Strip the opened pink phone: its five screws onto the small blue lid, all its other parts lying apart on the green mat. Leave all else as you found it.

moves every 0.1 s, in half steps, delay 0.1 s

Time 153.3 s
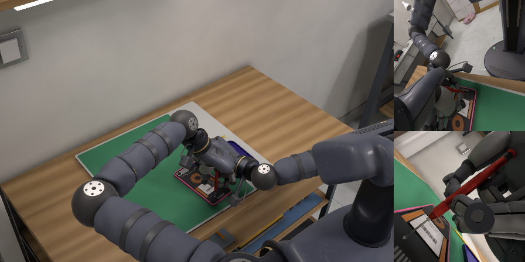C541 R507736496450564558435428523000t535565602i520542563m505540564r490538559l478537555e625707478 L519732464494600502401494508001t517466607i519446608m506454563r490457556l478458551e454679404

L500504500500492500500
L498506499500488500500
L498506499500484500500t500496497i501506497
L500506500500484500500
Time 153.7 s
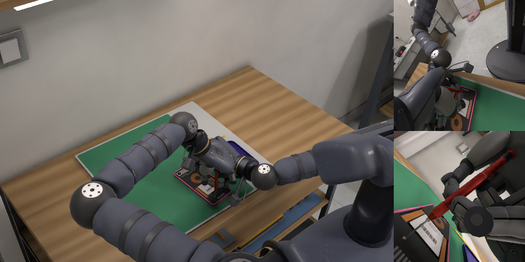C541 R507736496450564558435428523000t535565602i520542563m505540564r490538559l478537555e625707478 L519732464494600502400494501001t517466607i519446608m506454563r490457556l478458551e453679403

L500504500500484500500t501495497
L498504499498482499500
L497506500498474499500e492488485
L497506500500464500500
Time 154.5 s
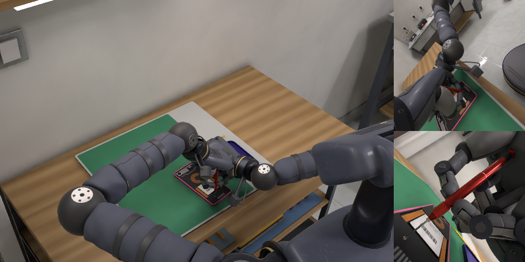C541 R507736496450564558435428523000t535565602i520542563m505540564r490538559l478537555e625708478 L519732464494600499409494458000t518466606i519446608m506454563r490457556l478458551e449675396

L498504499500458500500
L498504499500456500500
L498504499498456499500
L498504499498458499500
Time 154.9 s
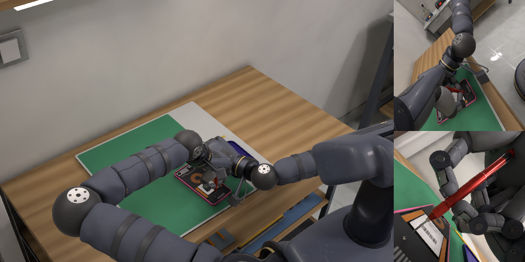C541 R507736496450564558435428523000t535565602i520542563m505540564r490538559l478537555e625708478 L518732464495600497430495429000t518466606i519446608m506454563r490457556l478458551e448671393

L498504499500458500500e501482498
L498504499499456502500
L498504499499456502500
L497504500500458500500
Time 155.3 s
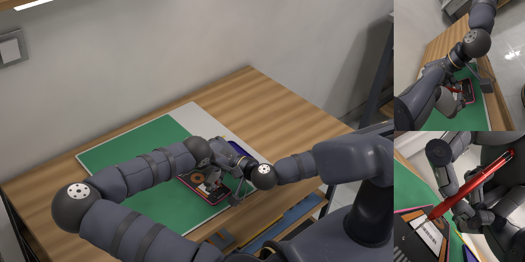C541 R507736496450564558435428523000t535565602i520542563m505540564r490538559l478537555e625707478 L518732464496600496452494412000t518466606i519446608m506454563r490457556l478458551e448668393

L497504500500458500500
L498504499500456500500
L498504499500456500500
L498504499499456502500
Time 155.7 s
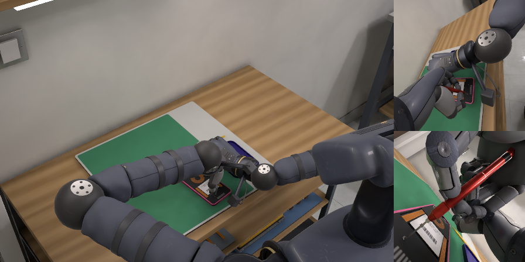C541 R507736496450564558435428523000t535565602i520542563m505540564r490538559l478537555e625707478 L518732464498600495482494402000t518466606i519446608m506454563r490457556l478458551e449668395

L498502499499454502500e518492528
L498502499500452500500
L498502499500446500500
L498502499499438502500
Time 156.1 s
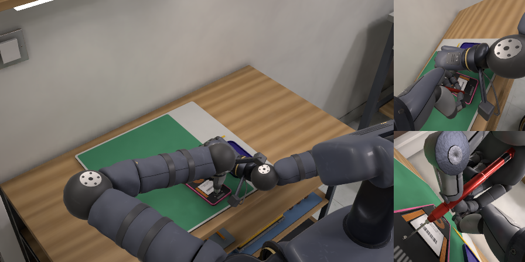C541 R507736496450564558435428523000t535565602i520542563m505540564r490538559l478537555e625708478 L517732464500600494517494402001t518466606i519446608m506454563r490457556l478458551e452668400

L498502499499436502500
L500502497500436503500e534496546
L500502497499434502500
L500502497500434500500
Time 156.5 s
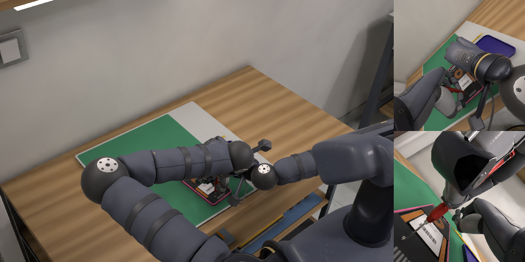C541 R507736496450564558435428523000t535565602i520542563m505540564r490538559l478537555e625707478 L517732463502600495561494421001t518466606i519446608m506454563r490457556l478458551e459667409

L500502497500436500500e536502538
L501502498499436502500e546474538
L501502498499436502500e550450534
L501502498499438502500e552444528
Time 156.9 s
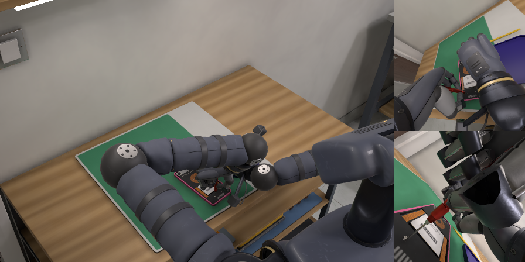C541 R506736496450564558435428523000t535565602i520542563m505540564r490538559l478537555e625707478 L517732463505600496591494459000t518466606i519446608m506454563r490457556l478458551e467666418

L501502498500444500500e540462520
L501502498500452500500e534470515
L498502499500466500500
L500502500500478500500
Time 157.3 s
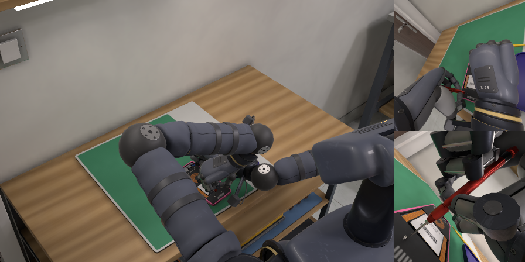C541 R507736496450564558435428523000t535565602i520542563m505540564r490538559l478537555e625707478 L518732462506600499600494497000t518466606i519446608m506454563r490457556l478458551e477657423

L500502500498488499500
hold
Lt499495497
hold
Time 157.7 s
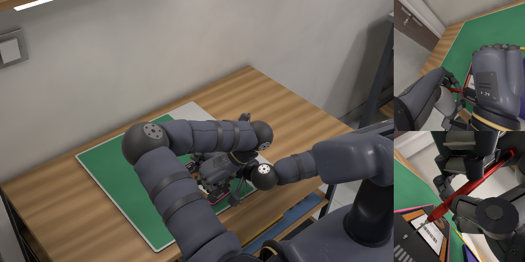C541 R507736496450564558435428523000t535565602i520542563m505540564r490538559l478537555e625707478 L518732462506600499600494505000t518466606i519446608m506454563r490457556l478458551e478656423

hold
hold
hold
L500498500e504488498
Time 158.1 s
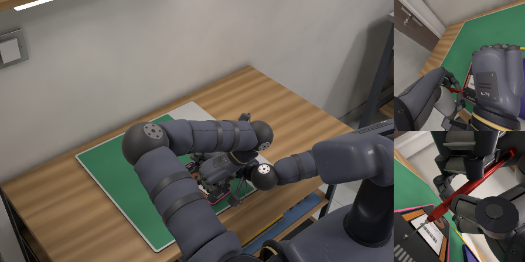C541 R507736496450564558435428523000t535565602i520542563m505540564r490538559l478537555e625707478 L518732462506600499600494505000t517466606i519446608m506454563r490457556l478458551e478657423

L500494500e508476496
L500492500t499496498e508478496
L500492500500504500500t499497498i501505497e505482497
L497496500500516500500e498486493
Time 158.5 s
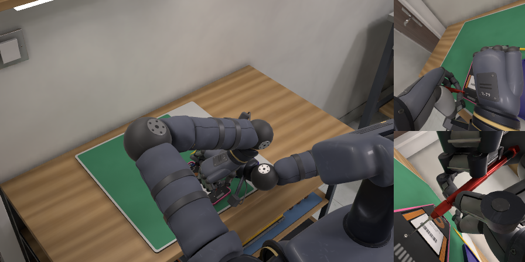C541 R507736496450564558435428523000t535565602i520542563m505540564r490538559l478537555e625707478 L518731462506600498600494505001t517466607i519446608m506454563r490457556l478458551e479653423

L496498502500532500500
L496498502500558500500m500501500
L497498503500582500500
L497500503500596500500
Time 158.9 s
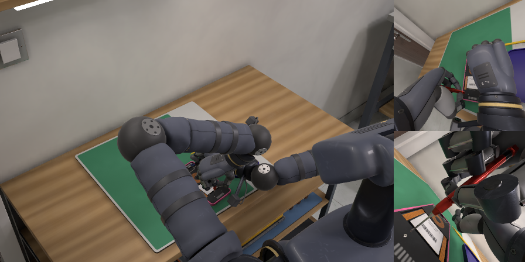C541 R507736496450564558435428523000t535565602i520542563m505540564r490538559l478537555e625707478 L517731463505600496596494471000t517466607i519446608m506455563r490457556l478458551e477651420

L499500504501604498500i501506496
L500500503501606498500t500496497i501507496
L500498503500606500500t500495497e434512432
L502498504500606500500e444510433
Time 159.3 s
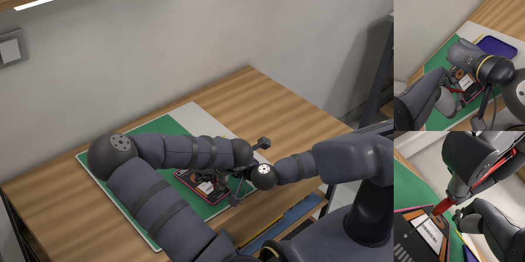C541 R507736496450564558435428523000t535565602i520542563m505540564r490538559l478537555e625707478 L517731464501600493548494413000t517466607i519446608m506455563r490457556l478458551e464651409

L503500503501604498500
L503500503501592498500e466510451
L502500504501580498500
L503498503501576498500
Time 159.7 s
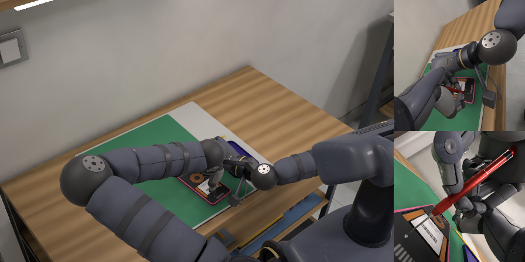C541 R506736496450564558435428523000t535565602i520542563m505540564r490538559l478537555e625707478 L517731464496600494477494403000t517466607i519446608m506455563r490457556l478458551e454653397

L503498503501572498500
L502500501500568500500e487536497
L502500501500562500500e483560502
L500500500500538500500
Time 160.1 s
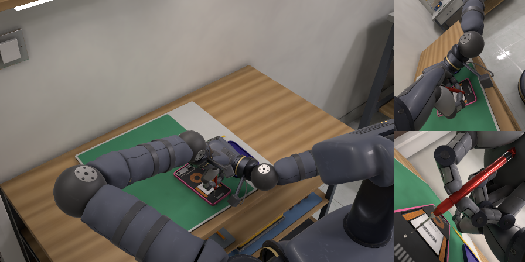C541 R507736496450564558435428523000t535565602i520542563m505540564r490538559l478537555e625707478 L518731465495600497431494427000t517466607i519446608m506455563r490457556l478458551e451657394

L500500500500514500500t500496497i501506496m500500499
L501500498t500497498i501506497
Li501505497
L500500500500508500500
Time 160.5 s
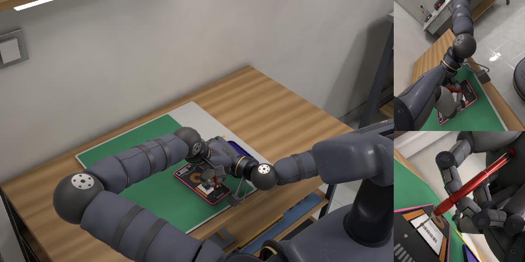C541 R507736496450564558435428523000t535565602i520542563m505540564r490538559l478537555e625707478 L518731465494600497423494436000t517466607i519446608m506455563r490457556l478458551e450663394

L501500498500536500500m500500501
L503500500500564500500
L503500500500576500500
L504500498500578500500
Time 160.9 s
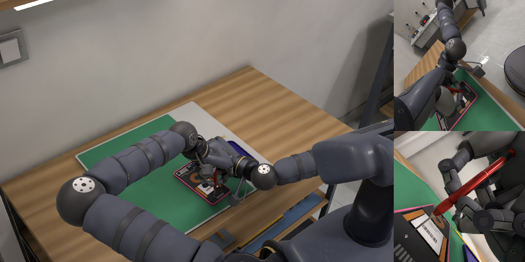C541 R507736496450564558435428523000t535565602i520542563m505540564r490538559l478537555e625707478 L518731465494600499407494464000t517466607i519446608m506455563r490457556l478458551e450668396

L504500498500568500500t500496497i501507496e522520539
L501500498500552500500i501506496
L501498498500536500500t500497498i501505497
L501500498500520500500
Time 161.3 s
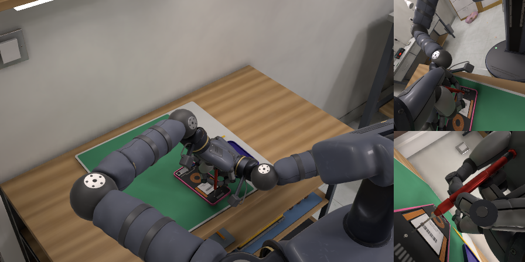C541 R507736496450564558435428523000t535565602i520542563m505540564r490538559l478537555e625707478 L519731464495600502401494509000t517466607i519446608m506455563r490457556l478458551e454673404

L500500500
L498502499500498500500
L500502500500494500500
L500500500500494500500
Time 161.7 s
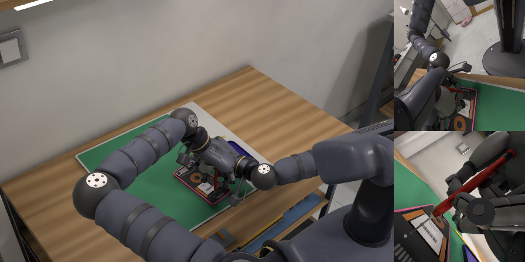C541 R507736496450564558435428523000t535565602i520542563m505540564r490538559l478537555e625707478 L519731464495600502401495513000t517466607i519446608m506455563r490457556l478458551e455674405

hold
L500500500502496501500
hold
hold
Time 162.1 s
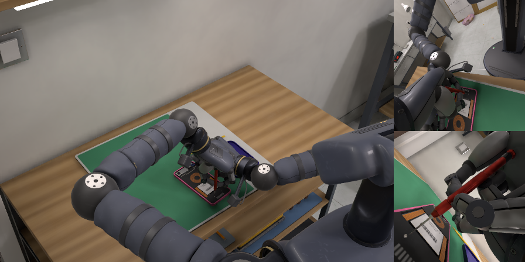C541 R507736496450564558435428523000t535565602i520542563m505540564r490538559l478537555e625707478 L519731464494600503401494510000t517466607i519446608m506455563r490457556l478458551e454674404

hold
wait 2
L500498500500488500500
L498498499500476500500e490490484
L497500500500466500500
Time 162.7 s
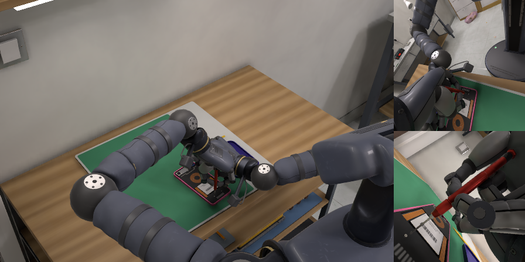C541 R507736496450564558435428523000t535565602i520542563m505540564r490538559l478537555e625707478 L519731464494600502400494504000t517466607i519446608m506455563r490457556l478458551e454674404

L497500500500458500500
L500500500500456500500e488484477
L499498502500456500500
L499500502500456500500
